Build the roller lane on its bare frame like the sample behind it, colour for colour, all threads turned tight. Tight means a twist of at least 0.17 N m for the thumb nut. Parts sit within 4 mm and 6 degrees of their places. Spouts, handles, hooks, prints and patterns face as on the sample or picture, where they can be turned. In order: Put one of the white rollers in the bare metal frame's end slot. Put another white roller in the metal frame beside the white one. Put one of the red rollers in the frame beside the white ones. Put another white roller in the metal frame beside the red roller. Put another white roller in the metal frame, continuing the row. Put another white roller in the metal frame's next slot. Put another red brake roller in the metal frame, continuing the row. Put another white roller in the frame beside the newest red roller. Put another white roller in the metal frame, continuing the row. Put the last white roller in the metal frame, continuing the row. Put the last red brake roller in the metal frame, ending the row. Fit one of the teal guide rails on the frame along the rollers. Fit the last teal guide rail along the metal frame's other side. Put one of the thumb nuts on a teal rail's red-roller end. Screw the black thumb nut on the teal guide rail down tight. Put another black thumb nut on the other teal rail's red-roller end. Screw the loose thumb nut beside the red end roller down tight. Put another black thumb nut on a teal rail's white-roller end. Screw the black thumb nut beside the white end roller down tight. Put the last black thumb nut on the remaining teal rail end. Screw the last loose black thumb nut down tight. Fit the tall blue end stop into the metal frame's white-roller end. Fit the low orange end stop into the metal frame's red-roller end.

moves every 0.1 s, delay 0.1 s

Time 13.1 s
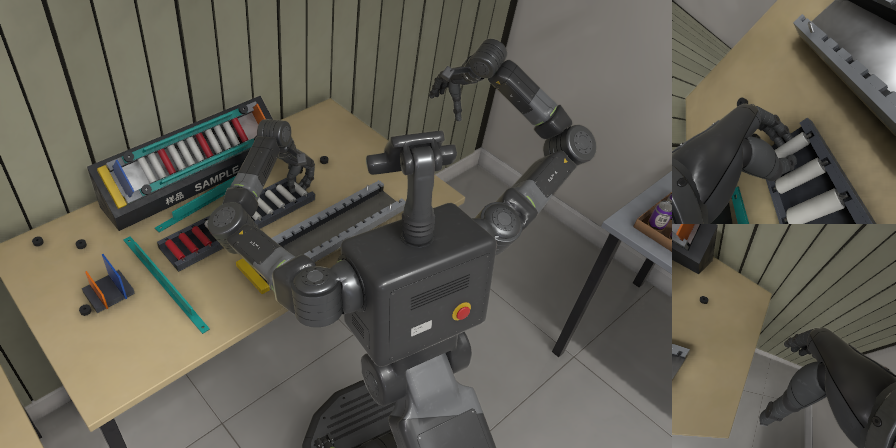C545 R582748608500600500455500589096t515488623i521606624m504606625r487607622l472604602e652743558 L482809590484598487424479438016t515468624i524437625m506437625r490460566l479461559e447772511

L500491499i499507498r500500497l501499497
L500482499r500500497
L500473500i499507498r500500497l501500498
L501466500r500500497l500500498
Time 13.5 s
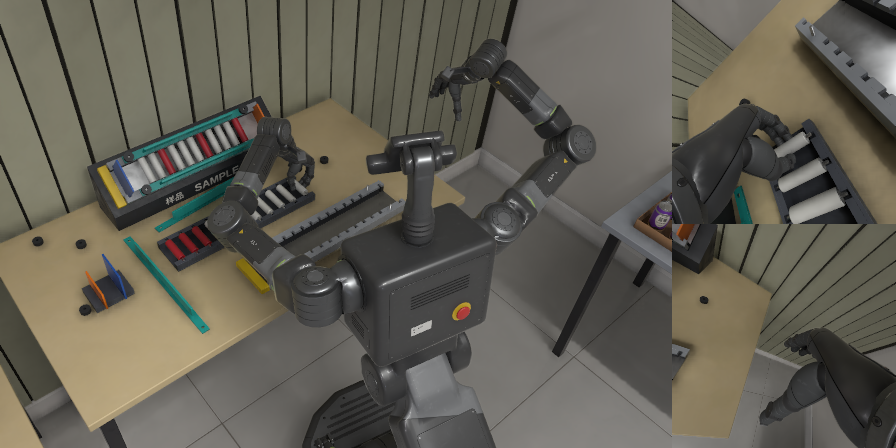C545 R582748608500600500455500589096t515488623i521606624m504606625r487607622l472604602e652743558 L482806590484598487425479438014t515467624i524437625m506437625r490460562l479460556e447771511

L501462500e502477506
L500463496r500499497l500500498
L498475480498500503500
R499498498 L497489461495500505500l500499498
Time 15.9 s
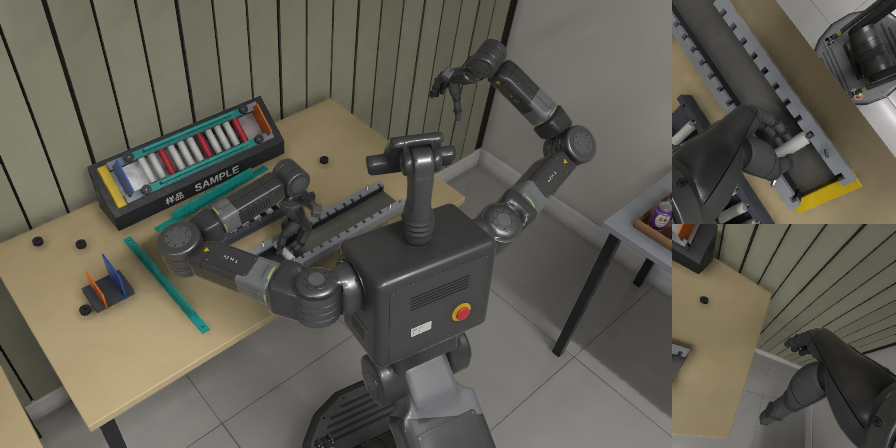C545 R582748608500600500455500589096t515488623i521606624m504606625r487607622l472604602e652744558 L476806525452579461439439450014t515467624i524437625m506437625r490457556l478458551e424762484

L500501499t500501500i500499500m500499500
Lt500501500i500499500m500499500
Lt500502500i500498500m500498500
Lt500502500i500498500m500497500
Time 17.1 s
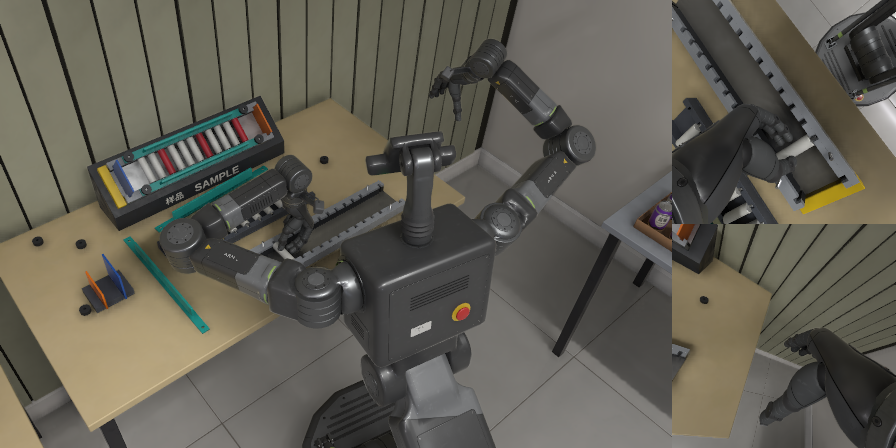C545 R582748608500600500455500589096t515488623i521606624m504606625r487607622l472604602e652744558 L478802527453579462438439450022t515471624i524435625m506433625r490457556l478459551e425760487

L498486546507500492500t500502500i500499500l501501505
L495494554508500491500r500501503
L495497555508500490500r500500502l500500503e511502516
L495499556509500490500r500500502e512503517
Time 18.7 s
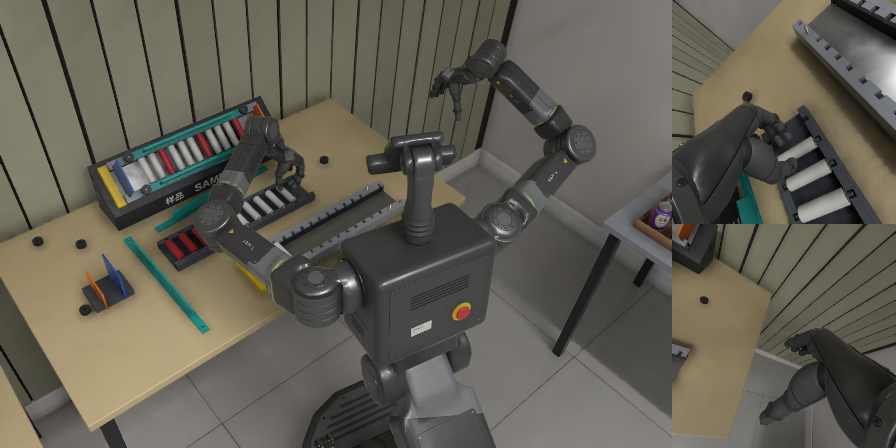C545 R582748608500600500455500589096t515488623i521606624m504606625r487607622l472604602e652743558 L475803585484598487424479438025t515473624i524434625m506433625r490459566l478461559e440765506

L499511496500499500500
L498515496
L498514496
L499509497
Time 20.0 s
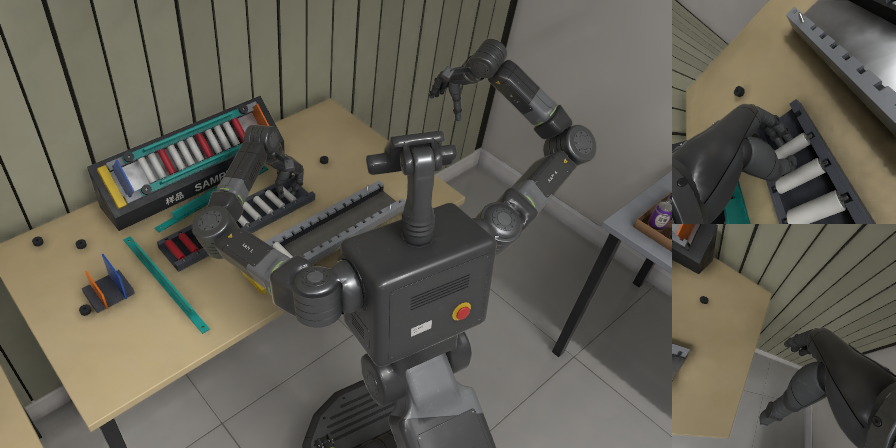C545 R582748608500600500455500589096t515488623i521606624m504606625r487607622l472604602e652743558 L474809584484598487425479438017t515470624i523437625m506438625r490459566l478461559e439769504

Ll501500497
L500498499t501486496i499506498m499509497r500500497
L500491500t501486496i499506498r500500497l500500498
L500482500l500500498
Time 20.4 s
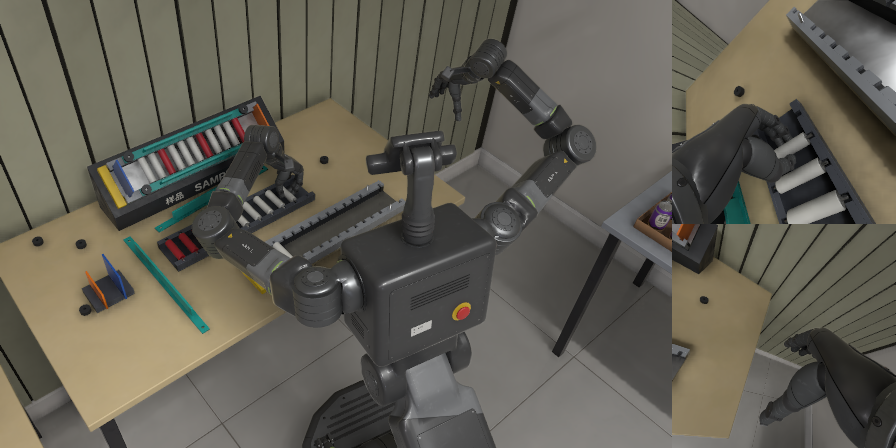C545 R582748608500600500455500589096t515488623i521606624m504606625r487607622l472604602e652743558 L474809584484598486425479438015t515468623i523438625m506439625r490459562l479460556e439769504

L501472500r500500497l500499498e501484505
L501466500e501480505
L501461501r500499497l500499498
L501463497500501501500
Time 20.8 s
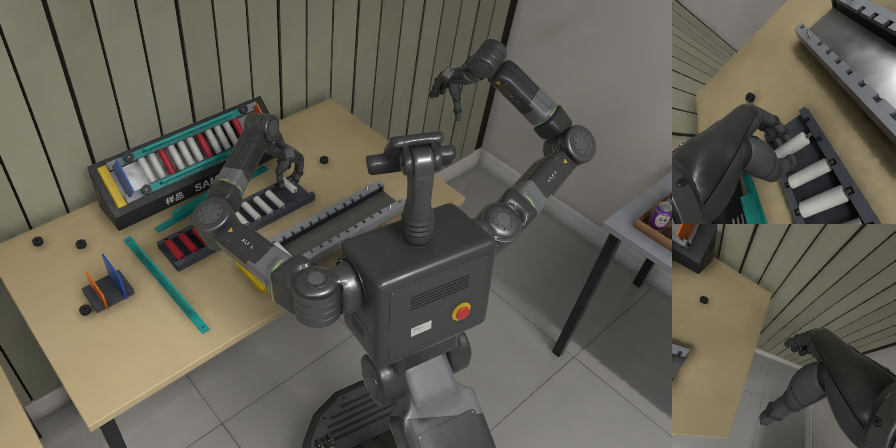C545 R582748608500600500455500589096t515488623i521606624m504606625r487607622l472604602e652744558 L474798584484598487425479438014t515468624i523438625m506439625r490459559l479460554e439764506

L503476480497501504500
L506491459494500508500m500508496r499499498l500499498
L508503445492500510500
L509507441491500511500e483497480
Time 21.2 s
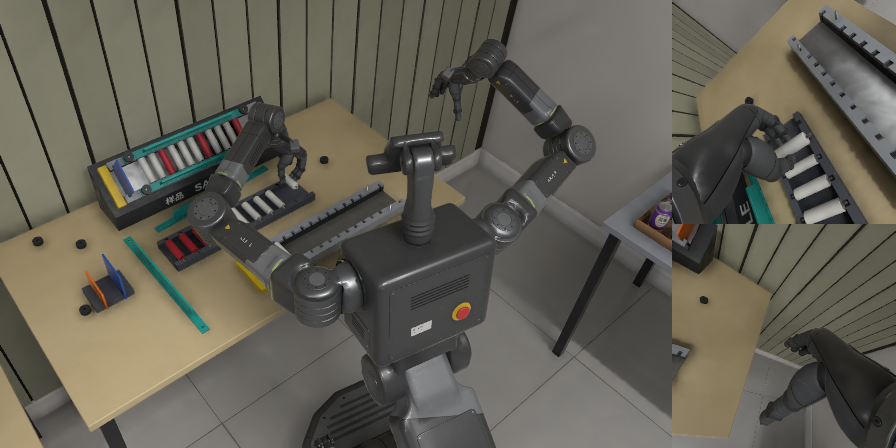C545 R582748608500600500455500589096t515488623i521606624m504606625r487607622l472604602e652744558 L476791572476595481427469440014t515468624i523438625m506439625r490458556l478458551e436759502

L509509441491500511500e485496481
L509509441490499511500
L509510440490499511500
L508510442491500510500
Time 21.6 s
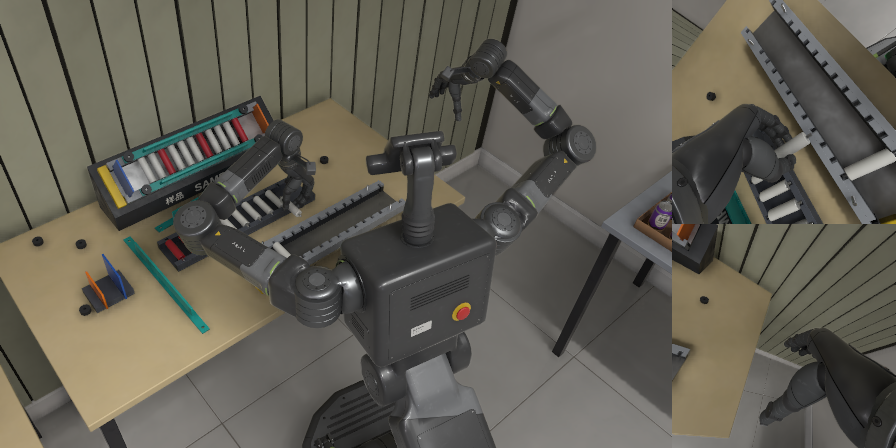C545 R582748608500600500455500589096t515488623i521606624m504606625r487607622l472604602e652743558 L479794551464588471432453443014t515468624i523438625m507439625r490458556l478458551e431758497

L508513447492500509500
L507516454492500508500
L505519469494500505500
L502518483497500503500
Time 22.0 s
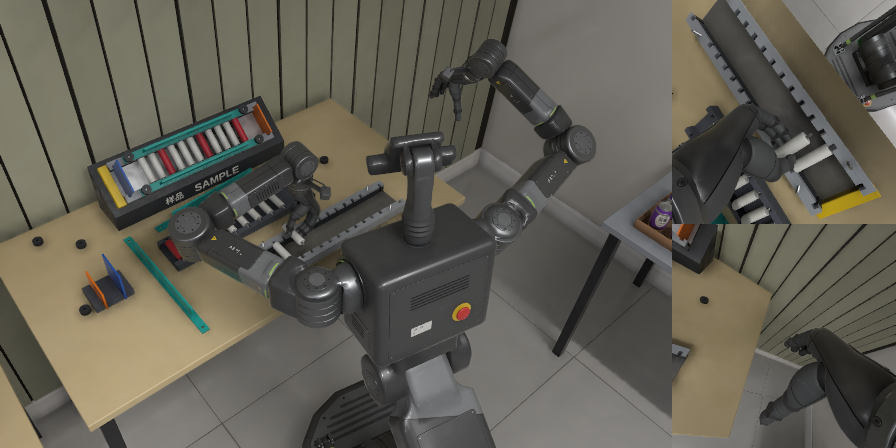C545 R582748608500600500455500589096t515488623i521606624m504606625r487607622l472604602e652743558 L482799532453580462438440449014t515468624i523438625m507439625r490458556l478458551e428759493

L500512494
L500505498
hold
hold
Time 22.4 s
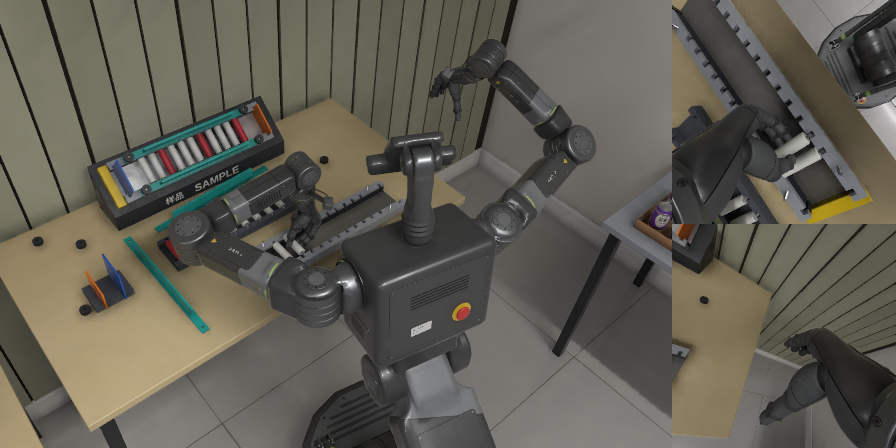C545 R582748608500600500455500589096t515488623i521606624m504606625r487607622l472604602e652743558 L482803530452579461440438450014t515468624i523438625m507439625r490458556l478458551e428761492

hold
L499502499499501499500
L498505500498501498500
L498507499
L499506499500501499500t500489497i500504499m499506498r500499500
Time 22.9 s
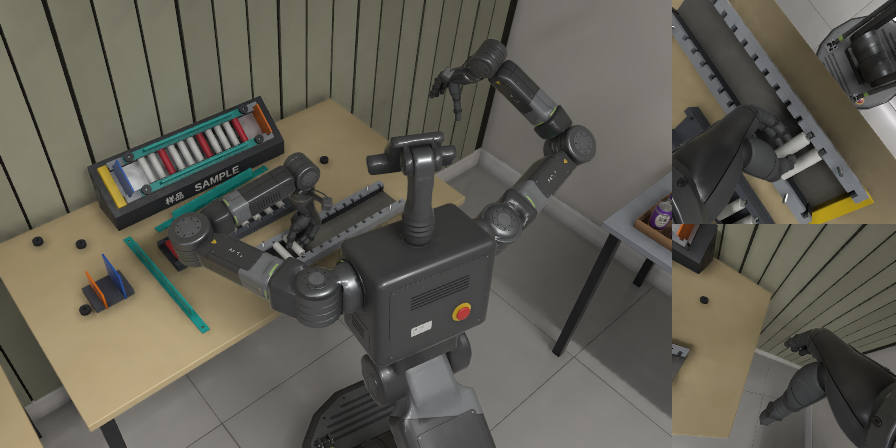C545 R582748608500600500455500589096t515488623i521606624m504606625r487607622l472604602e652743558 L482805530453579460438438451014t515468624i523438625m507439625r490458556l478458551e428762492

L499504499500501500500t500496499i500501499m500502499
Lt500501500i500499500m500499500r500501500
Lt500501500i500499500m500499500r500501500
Lt500502500i500498500m500498500
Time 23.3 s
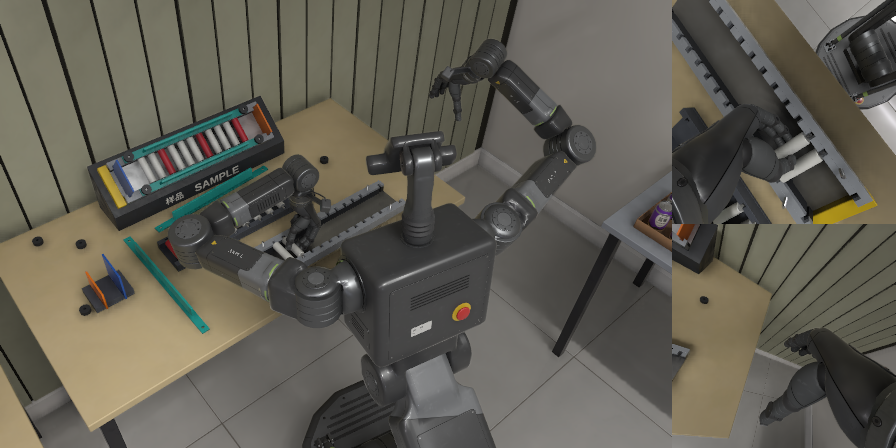C545 R582748608500600500455500589096t515488623i521606624m504606625r487607622l472604602e652743558 L482807530453579460438438452017t515469624i523437625m506437625r490458556l478458551e428763491

Lt500502500
hold
hold
L500498499
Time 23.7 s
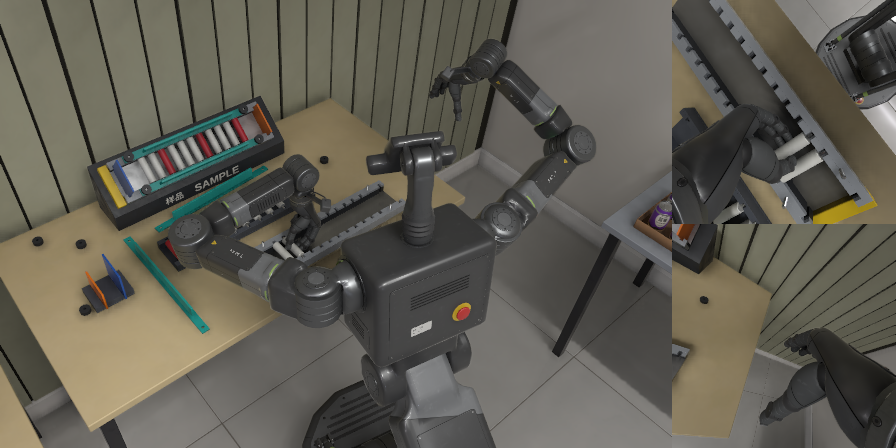C545 R582748608500600500455500589096t515488623i521606624m504606625r487607622l472604602e652743558 L482806530453579460438438452020t515471624i523435625m506436625r490458556l478458551e428763491

L503493501i500501500e502493505
L506486504t500501500m500498500r500500501l500500501
L503474505501500499500i500499501r500501502l500502504
L493466503503500497500t500501501i500498501m500498500r500501505l500501503
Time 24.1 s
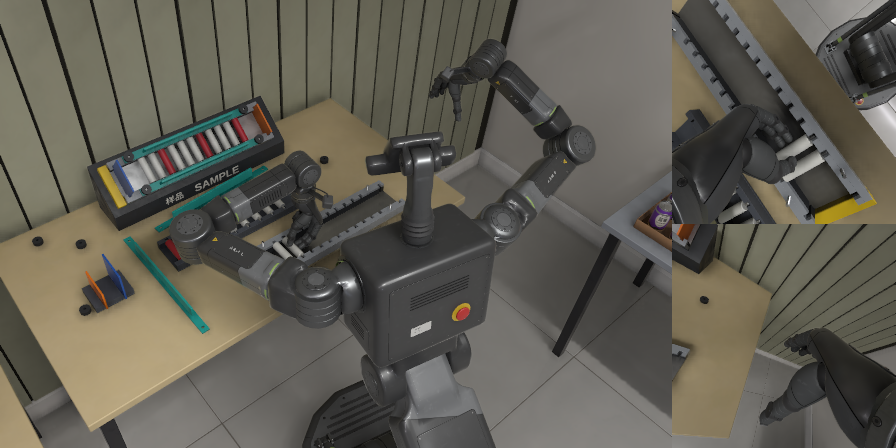C545 R582748608500600500455500589096t515488623i521606624m504606625r487607622l472604602e652744558 L483803531453579460438438452021t515471624i523436625m506435625r490459556l478458551e429761493

L472469498506500492500t500501501l501502505
L452480494510499488500r500499505l501500503
L440492492511499486500t500501500r500500505l500500503
L438498492512500485500r500500504l500500502
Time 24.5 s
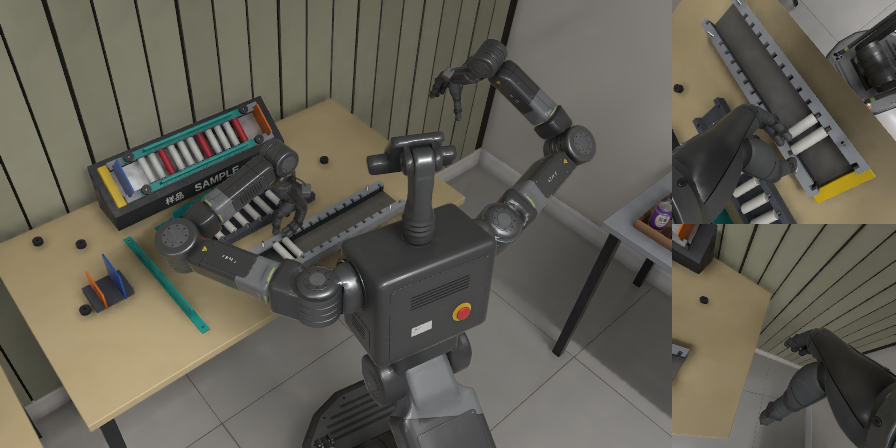C545 R582748608500600500455500589096t515488623i521606624m504606625r487607622l472604602e652744558 L468793531465589470430454445024t515473625i523434625m506434625r490459563l478460557e420759476

L438501493512500485500i500499500r500501503e484508432
L438501493512500485500l501500501
L439501492512499486500l501500501
L439502492512499486500
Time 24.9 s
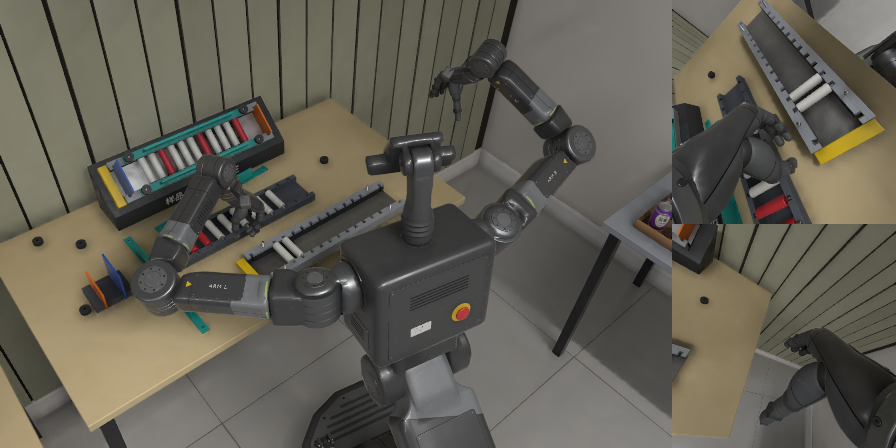C545 R582748608500600500455500589096t515488623i521606624m504606625r487607622l472604602e652744558 L445794529484598485423478440025t515473624i523433625m506434625r490460566l479460558e416762452

L438502492513500486500
L439502493513500486500l500501501
L438503493513500486500
L440504493512500486500
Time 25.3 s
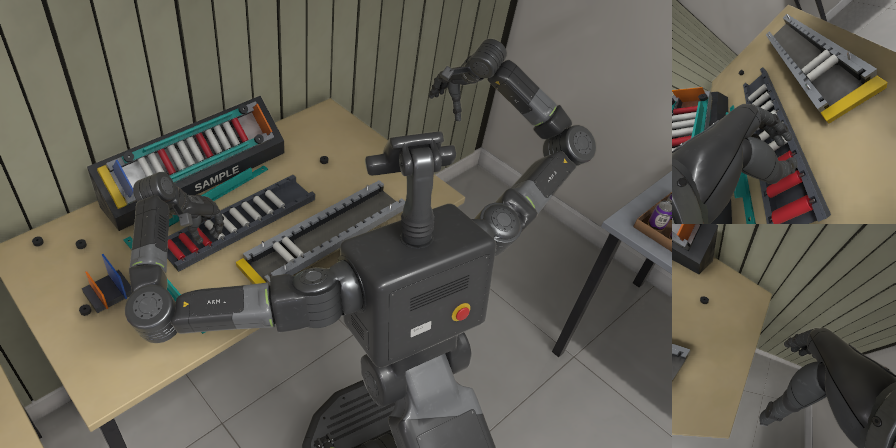C545 R582748608500600500455500589096t515488623i521606624m504606625r487607622l472604602e652744558 L424795527502600500422501437025t515473624i523433625m506434625r490460566l479461559e416763442

L445507494511500487500e500504506
L454511496510499489500
L470515498507499493500
L487517500503500496500
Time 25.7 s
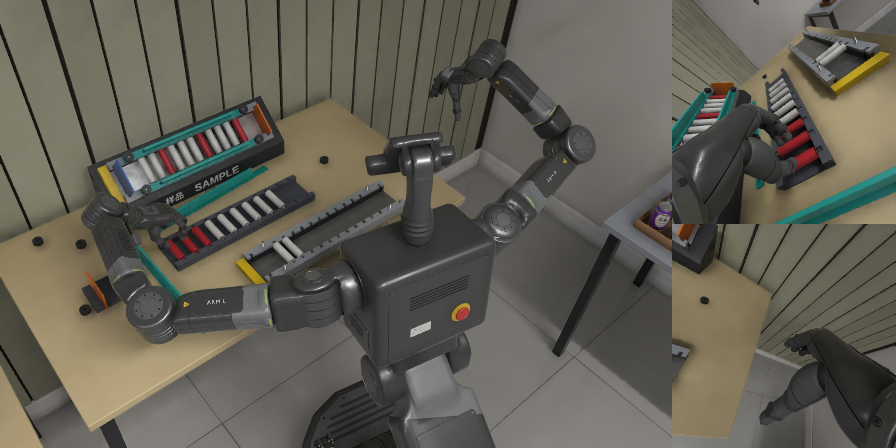C545 R581748608500600500455500589096t515488623i521606624m504606625r487607622l472604602e652744558 L404799526519597515425524439025t515473624i523433625m506434625r490460566l479461560e416765443

L498511501
hold
L501499499
hold
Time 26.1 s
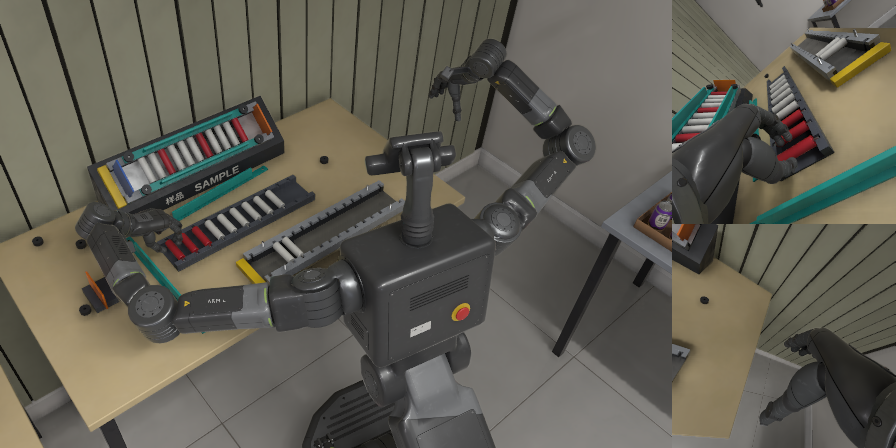C545 R582748608500600500455500589096t515488623i521606624m504606625r487607622l472604602e652744558 L402803526521596516425526439025t515473624i523433625m506434625r490460566l479461560e416768445

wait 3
L502499500
hold
L501499500
hold
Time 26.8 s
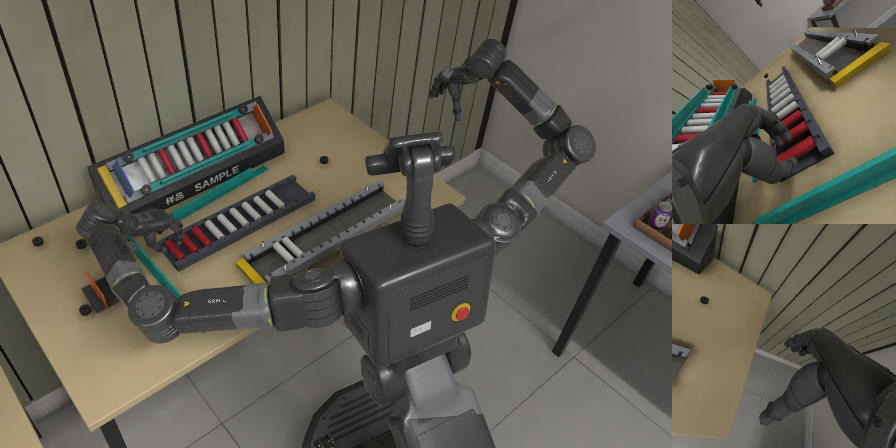C545 R582748608500600500455500589096t515488623i521606624m504606625r487607622l472604602e652744558 L403803526521597516425526439025t515473624i523433625m506434625r490460566l479461560e416768445

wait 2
L504504501501499501500
L506510502
L506514502
L504513502
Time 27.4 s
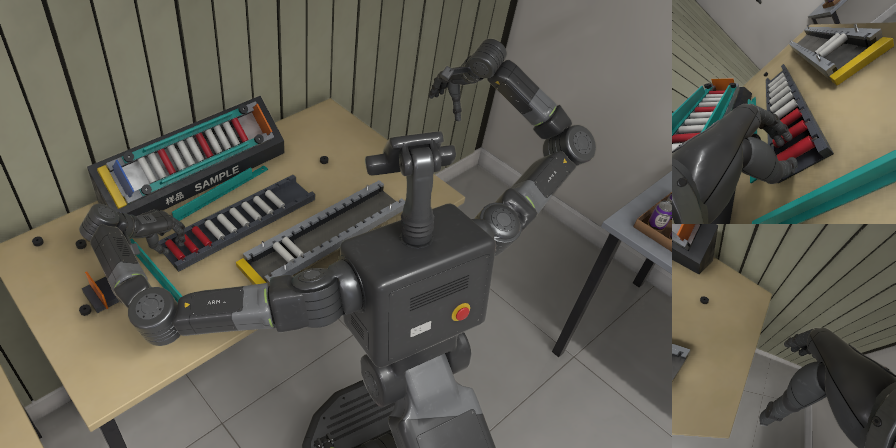C545 R582748608500600500455500589096t515488623i521606624m504606625r487607622l472604602e652744558 L404806527520597517425526439025t515473624i523433625m506434625r490460566l479461560e416768444

L503508501
L502503500
hold
Lt500497500i500503500m500503500
Lt500495500i500505500m500505500
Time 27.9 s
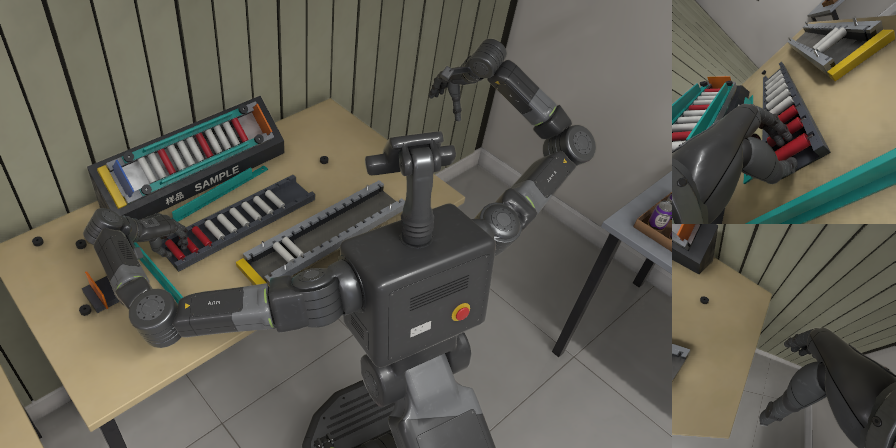C545 R582748608500600500455500589096t515488623i521606624m504606625r487607622l472604602e652744558 L405809527520597517425526439025t515473624i523433625m506434625r490460566l479461560e417770444

Lt500497500i500503500m500502500
Lt500495499i500503499m500502499r500500499l500500499
Lt501489497i500505498m500504498r500500497l501499498
Lt502483495i499507498m499508497l501500497
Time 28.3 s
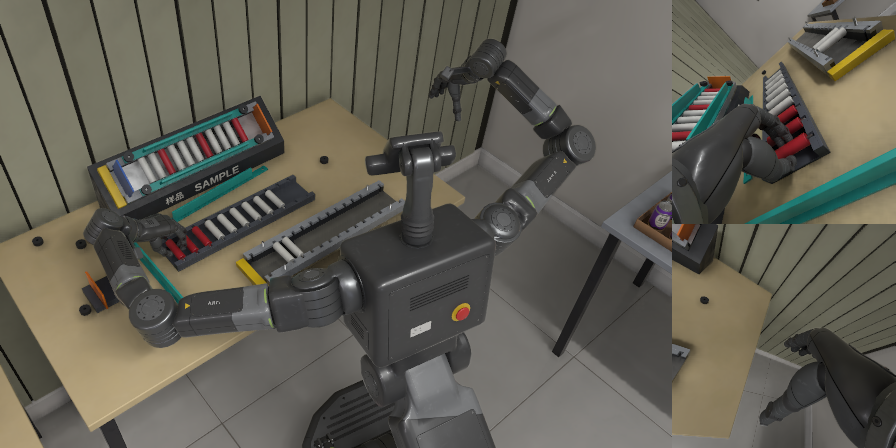C545 R582748608500600500455500589096t515488623i521606624m504606625r487607622l472604602e652744558 L405809527520597517425526439018t515470624i523437625m506437625r490460566l479461559e417770444

L500498499i499507498r500500497l501499497
L500492499i499508498r500500497
L499483499r500500497l500500498
L498473498t501485495m500507497r500500497l500500498
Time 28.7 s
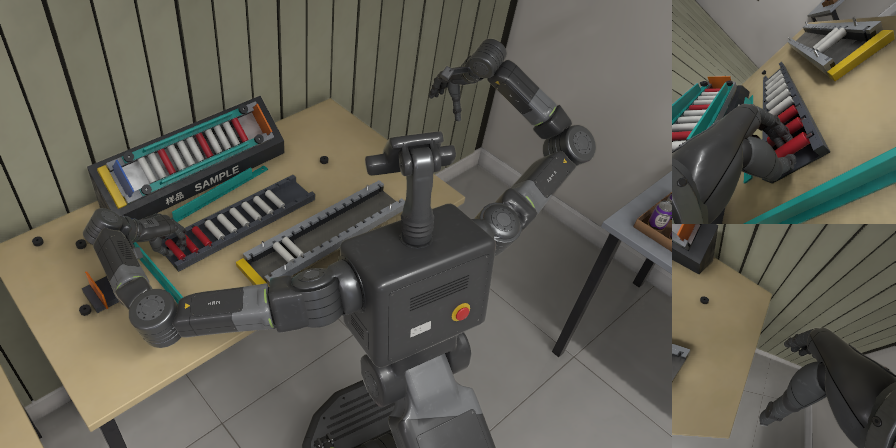C545 R581748608500600500455500589096t515488623i521606624m504606625r487607622l472604602e652744558 L404807527520597517425526439015t515468624i523438625m506438625r490460562l479460556e416769444

L497467497r500500497l500500498
L497464497
L500465498499501501500t501486496i499507498r500499498l500499498
L516475500497501504500
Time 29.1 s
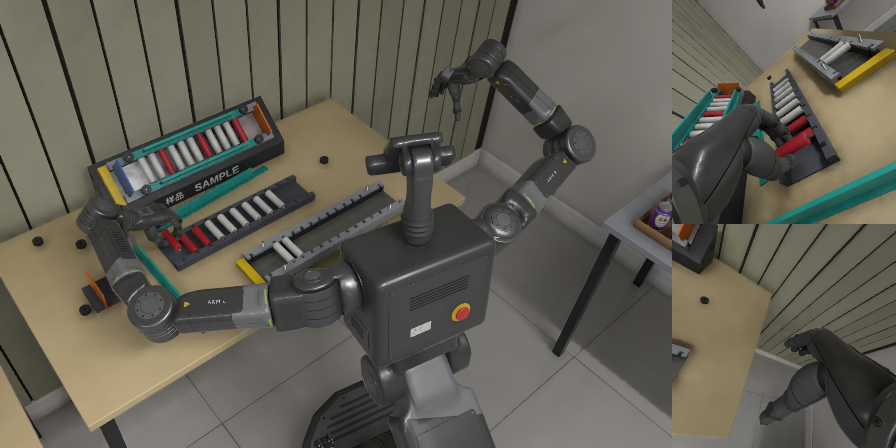C545 R582748608500600500455500589096t515488623i521606624m504606625r487607622l472604602e652744558 L403797527520597517426526439015t515468624i524438625m506438625r490460559l479460554e416766444

L535485503493501508500r500499498l500499498e500490490
L550495505491500512500t501487496m500506498r500499499
L557500506490500513500i499506498l500499499
L560503506489500513500t501488496r499499499
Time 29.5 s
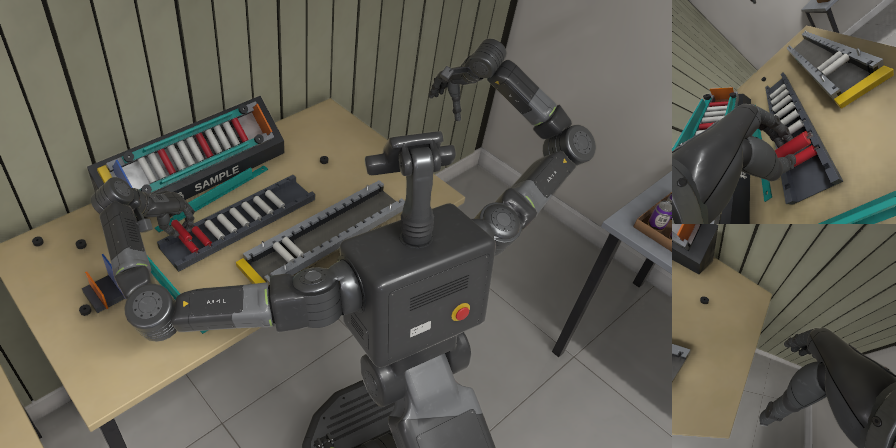C545 R581748608500600500455500589096t515488623i521606624m504606625r487607622l472604602e652743558 L414790528511599509423514438015t515468624i524438625m506438625r490459557l478459551e416763442

L561504507489500514500r499499499
L560504507489500514500t501489497m499505498r499499499
L560505507489499513500t501488496r500498499e499496530
L560504506489499513500t501487496m500506498
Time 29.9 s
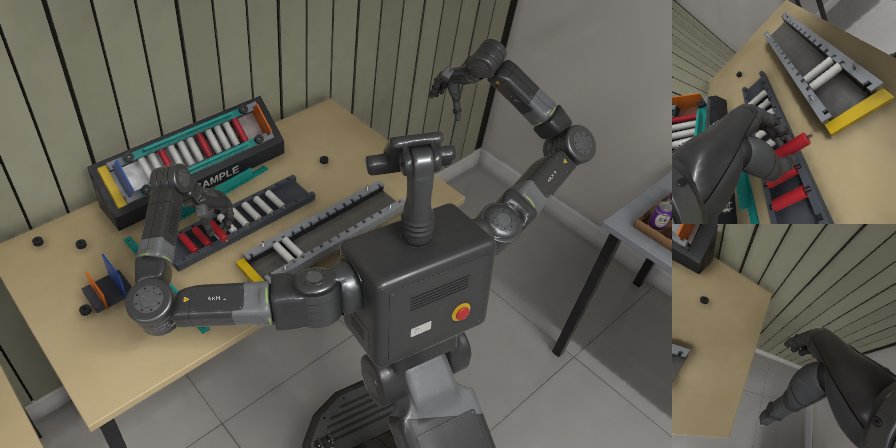C545 R582748608500600500455500589096t515488623i521606624m504606625r487607622l472604602e652744558 L439792530489599492423486438015t515468624i524438625m506438625r490458556l478458551e416762450

L560504506489500514500
L560504506489500514500t501486496i499507498
L560505506488499513500m499507497
L560506506489499513500
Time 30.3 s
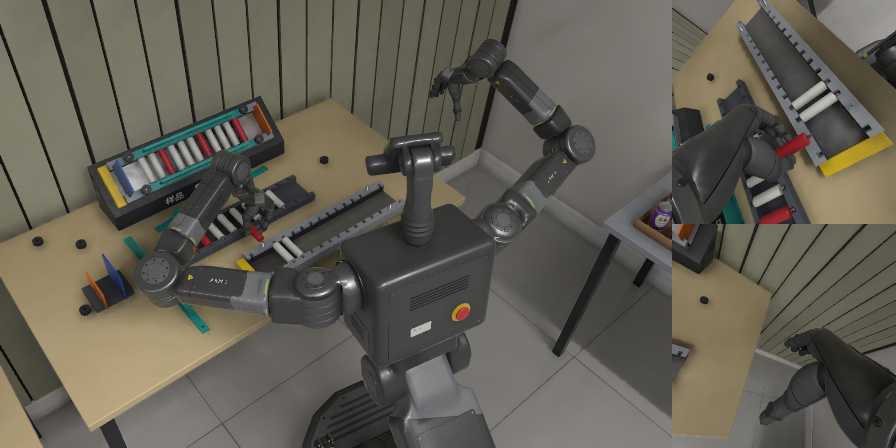C545 R582748608500600500455500589096t515488623i521606624m504606625r487607622l472604602e652744558 L459794532473594479427466441015t515468624i524438625m507438625r490457556l478458551e417761465

L558507506489500513500t501487496
L551511505490500512500e531493560
L543514504492500510500e531495550
L528517502495500506500
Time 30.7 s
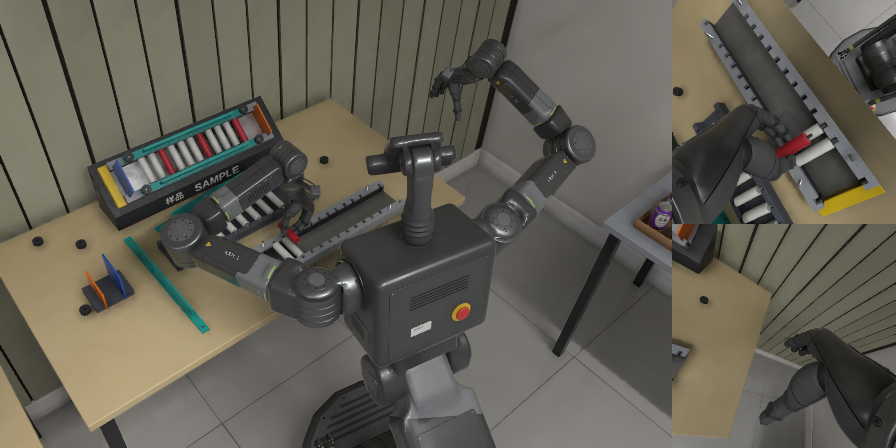C545 R582748608500600500455500589096t515488623i521606624m504606625r487607622l472604602e652744558 L481797534457583465435445447015t515468624i524438625m506438625r490457556l478458551e427758490

L514516500498500503500
L503511499
hold
hold
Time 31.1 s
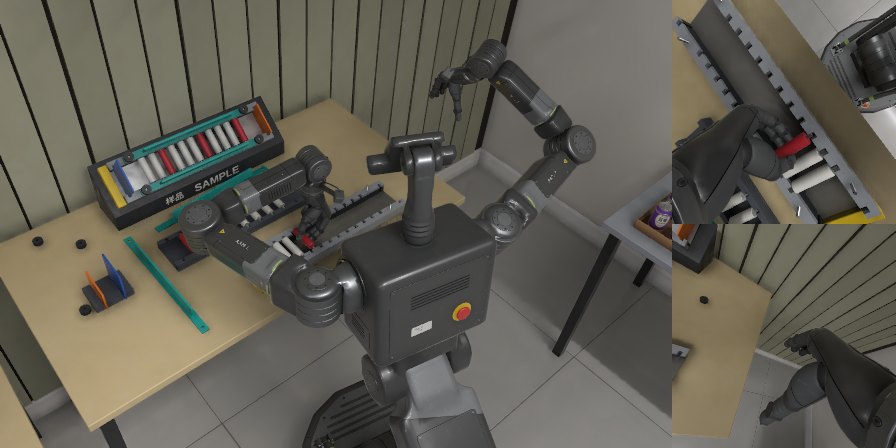C545 R582748608500600500455500589096t515488623i521606624m504606625r487607622l472604602e652744558 L488803535452579461439438450015t515468624i524438625m506438625r490457556l478458551e433759499

hold
hold
hold
L499500498
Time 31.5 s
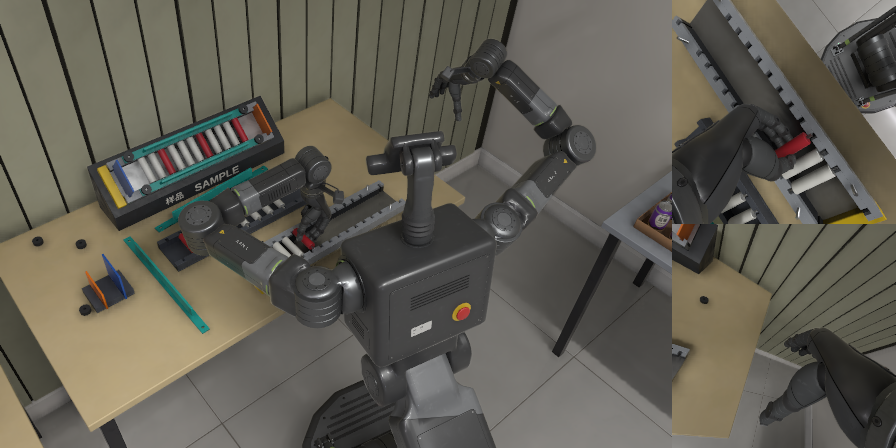C545 R582748608500600500455500589096t515488623i521606624m504606625r487607622l472604602e652744558 L488803535452579461439438450015t515468624i524438625m506438625r490457556l478458551e433760499

hold
L499499498
hold
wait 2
L498503498
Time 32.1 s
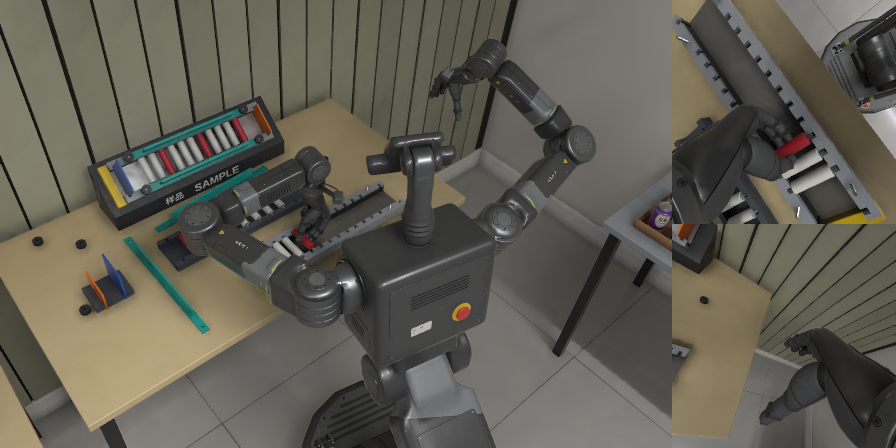C545 R582748608500600500455500589096t515488623i521606624m504606625r487607622l472604602e652744558 L488803535452579461439439450015t515468624i524438625m506438625r490457556l478458551e432760498

L497506498
L497508498
L499507499t501491497i499505498m500504498
L499505499t500497499i500502499m500502499
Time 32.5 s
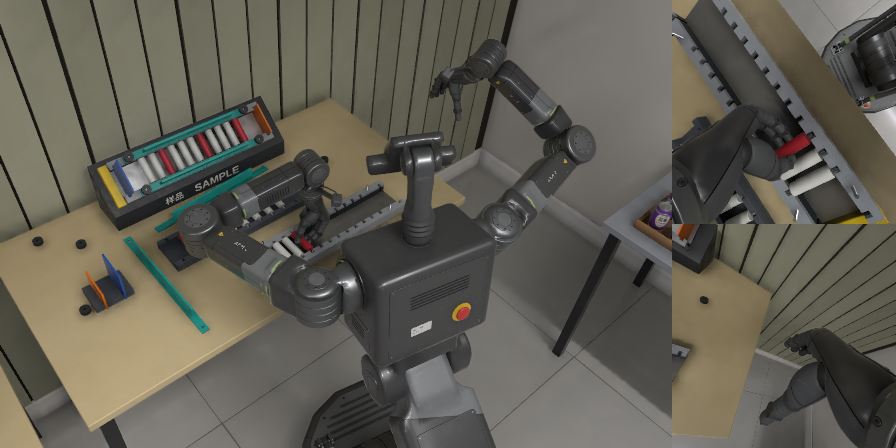C545 R582748608500600500455500589096t515488623i521606624m504606625r487607622l472604602e652744558 L487806534452579461439439450015t515468624i523438625m506438625r490457556l478458551e432761497

Lt500501500i500499500m500499500
Lt500501500i500498500m500498500
Lt500501500i500498500m500498500
Lt500502500i500497500m500497500
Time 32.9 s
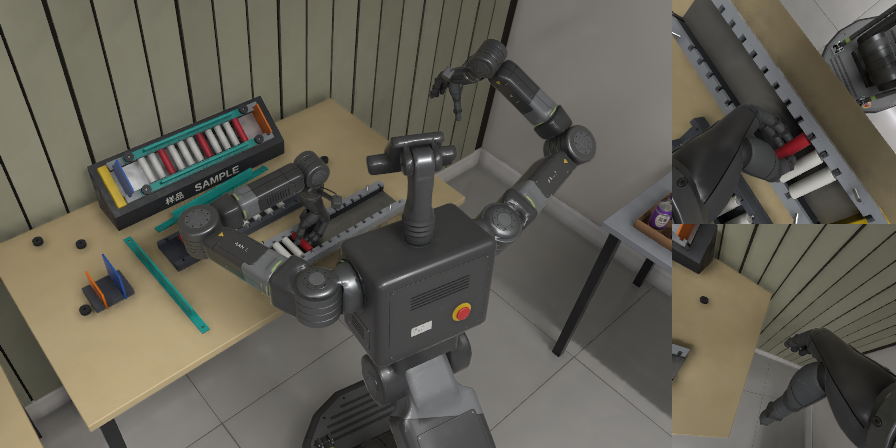C545 R582748608500600500455500589096t515488623i521606624m504606625r487607622l472604602e652744558 L487807535452579462439439450018t515470624i523437625m506437625r490457556l478458551e432761497

Lt500503500
Lm500497500
L500499499t500503500m500496501
L503494501t500503500
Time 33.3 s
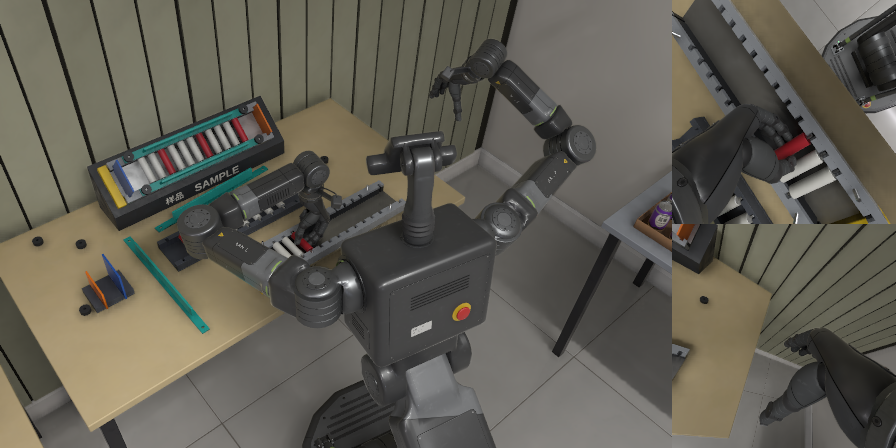C545 R582748608500600500455500589096t515488623i521606624m504606625r487607622l472604602e652744558 L487807535452579462439439450021t515471624i524434625m506436624r490457556l478458551e432761497

L506487505
L504477511501500498500r500501501l500501501
L498472519503500496500m500501500r500501502l500500503
L487477531506500493500t500500501r500502506l501502505
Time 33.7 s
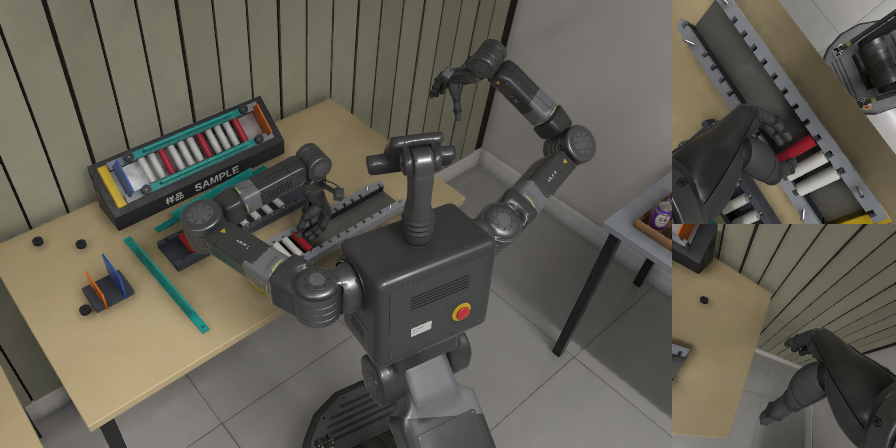C545 R582748608500600500455500589096t515488623i521606624m504606625r487607622l472604602e652744558 L489801538453580462438440449025t515473624i524434625m506432625r490457556l478459551e434759500

L478486542509500490500i500499500r500501504l500501503
L471494549510499488500r500502506l501502505
L470497550510500488500r500501505e498506497
L471499550510500488500l501501503e500506499
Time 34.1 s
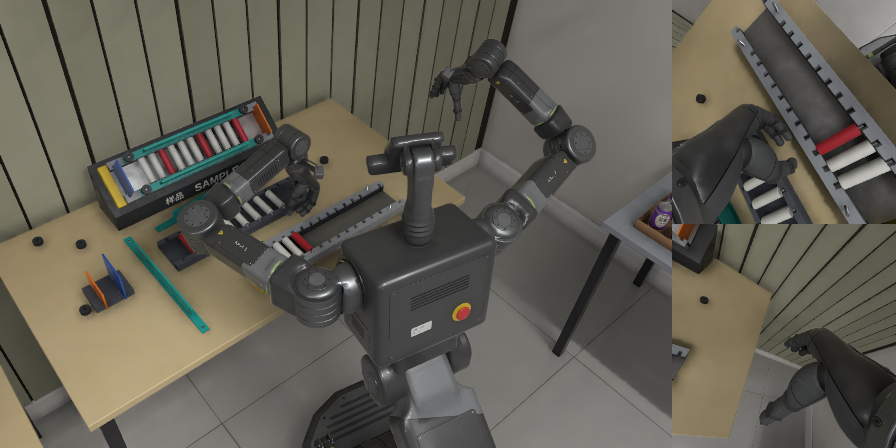C545 R582748608500600500455500589096t515488623i521606624m504606625r487607622l472604602e652744558 L481796555465589471431454443025t515473625i524433625m506433625r490460563l478461557e433759499

L472500549511500488500r500500502l500500502e503507503
L474505544510500489500r500500501e504510504
L476509536509500490500
L483514523
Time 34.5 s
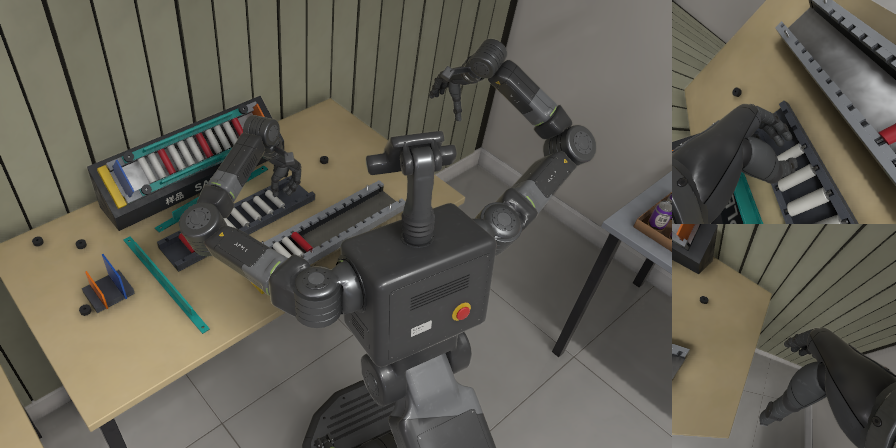C545 R582748608500600500455500589096t515488623i521606624m504606625r487607622l472604602e652743558 L471798574480596483426473439025t515473625i524433625m506433625r490460566l478461560e433761499

L490514510503500497500
L496511501
hold
hold
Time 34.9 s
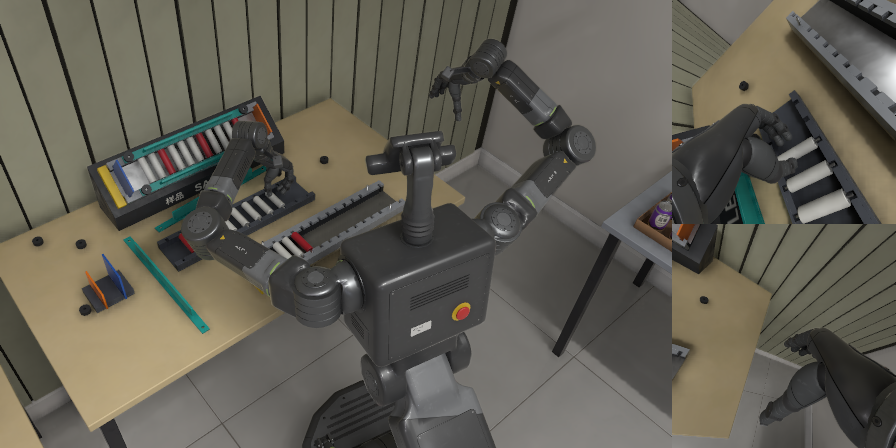C545 R582748608500600500455500589096t515488623i521606624m504606625r487607622l472604602e652744558 L467803579484598486425479438025t515473625i524433625m506433625r490460566l478461560e434765500

hold
L500505498501501500500
L500512496
L499515495
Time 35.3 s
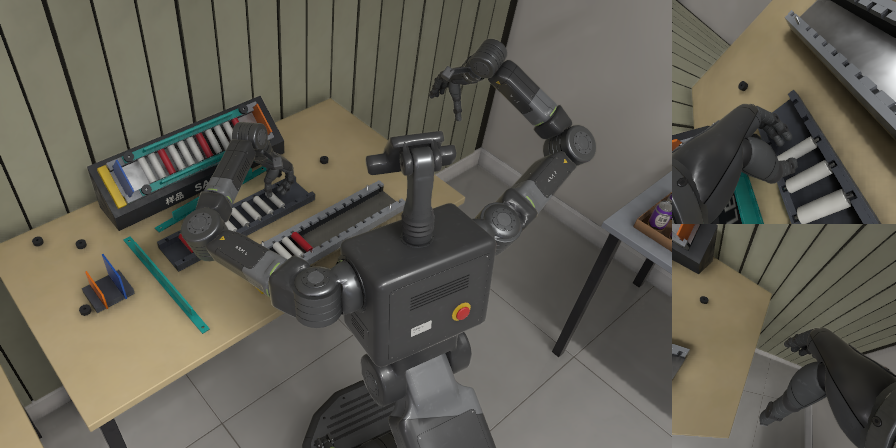C545 R582748608500600500455500589096t515488623i521606624m504606625r487607622l472604602e652744558 L467804578484598487424479438025t515473625i524433625m506433625r490460566l478461560e434766499

L498514496
L498508497
hold
hold
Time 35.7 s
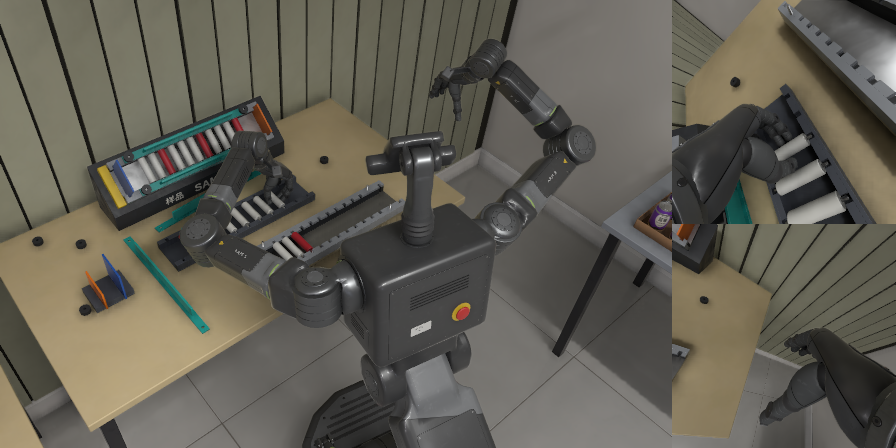C545 R582748608500600500455500589096t515488623i521606624m504606625r487607622l472604602e652744558 L467809577484598487424479438025t515473625i524433625m506433625r490460566l478461560e433769498

Lt500496500i500502500m500502500
Lt500495500i500504500m500505500
Lt500495500
Lt500499500i500504500
Lt501495498i500500499m500501499l501500499
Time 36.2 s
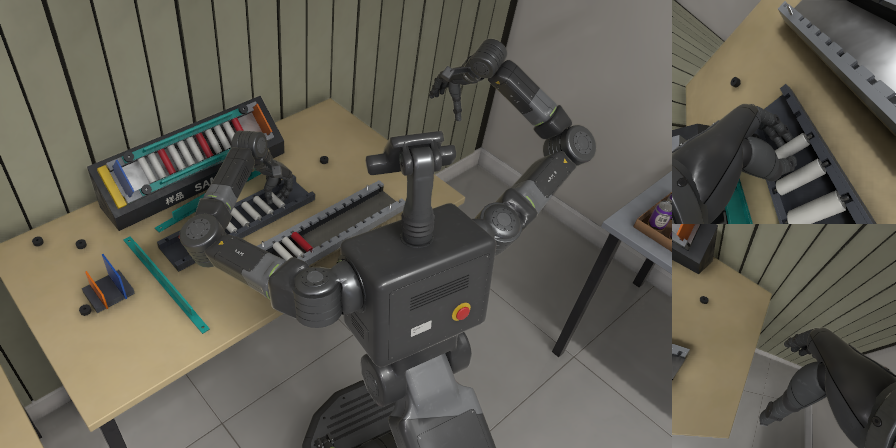C545 R582748608500600500455500589096t515488623i521606624m504606625r487607622l472604602e652744558 L467809577484598487424479438018t515470625i524436625m506437625r490460566l478461560e433769498

Lt501488496i499502499m500503498r500500497l501500497
L500498499t502483494i499505498m500506497
L500492500r500500497l501500497
L501484501m500507497r500500497l501500497
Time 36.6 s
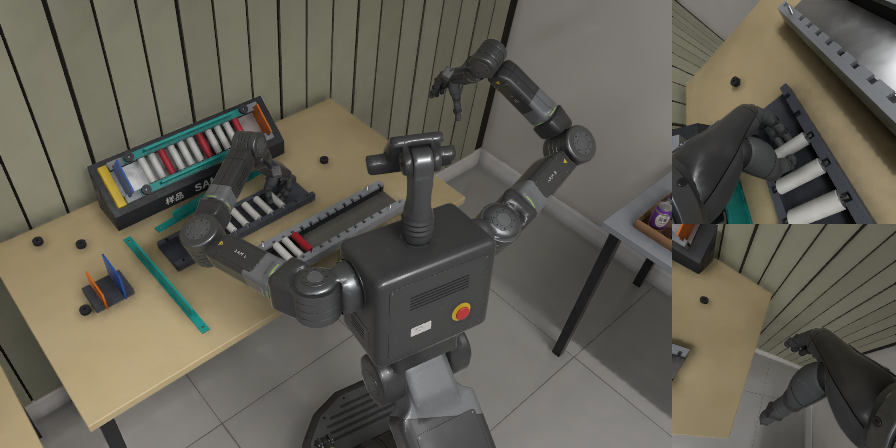C545 R582748608500600500455500589096t515488623i521606624m504606625r487607622l472604602e652744558 L466809577484598487424479438015t515467624i523437624m506437625r490460563l479461557e433769498

L501475501t501486496i499506498
L501469500r500500497l500500498
L501465501r500500497l500500498
L502466499
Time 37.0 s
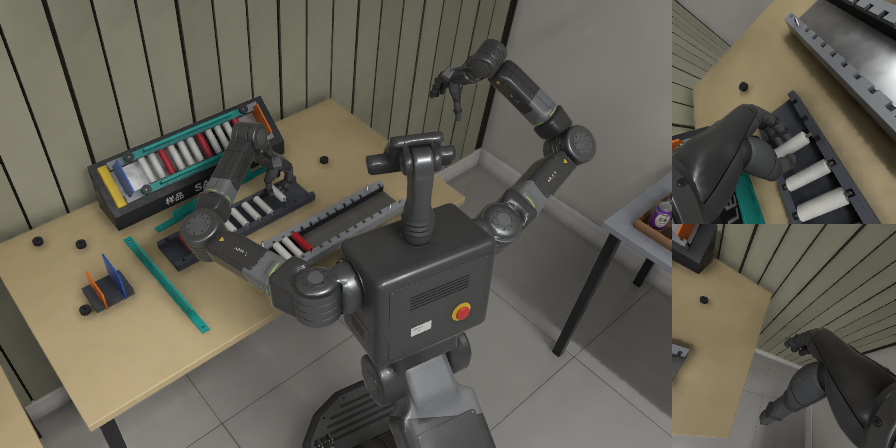C545 R582748608500600500455500589096t515488623i521606624m504606625r487607622l472604602e652744558 L467801578484598487424479438015t515467624i523437624m507437625r490460560l479461555e434765499

L509474488498499503500r500499498l500499498e500483502
L517485476495499506500e497486497
L524496464493500509500e496490496
L529504458491501511500r499499499l500499499e498495498
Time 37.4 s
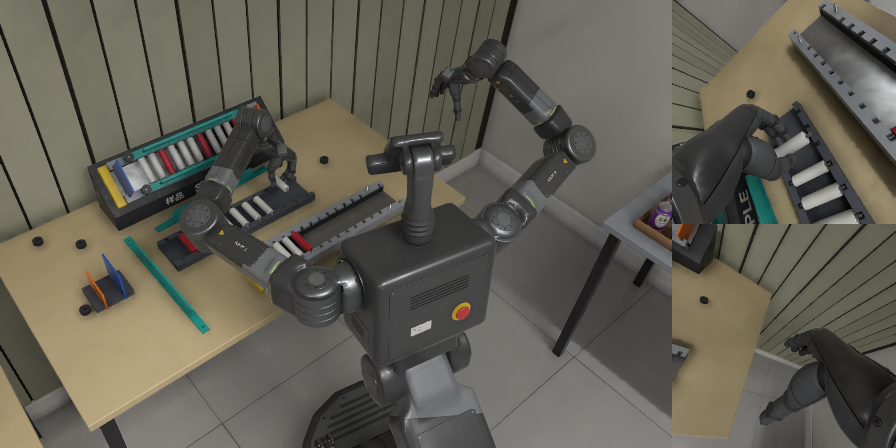C545 R582748608500600500455500589096t515488623i521606624m504606625r487607622l472604602e652744558 L471791573479596483426473439014t515467624i523437624m507437625r491459558l479460552e433758499

L531508454490500512500e500496500
L532509453490500512500e503496503
L532510454490500511500r500499499l500499499e505496506
L530512456490500511500
